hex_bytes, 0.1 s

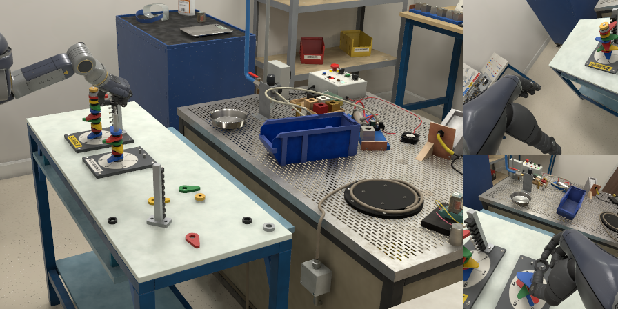R -349 687 1866, -18 91 36, 89 0 45, 11, tips 18 28 106, 18 65 108, 6 44 67, -10 42 60, -21 40 54. L -728 544 1794, 0 100 0, 5 0 -100, 96, tips 15 12 123, 21 -106 124, 4 -106 125, -13 -107 122, -28 -104 102. Base. Camera 886, 1 41 91, 100 -2 0

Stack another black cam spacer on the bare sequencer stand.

7F0808849800800800E95800800800800800800800800800800800800800800800800800800800800800000800800800800800800800800800800800800800800800800800800
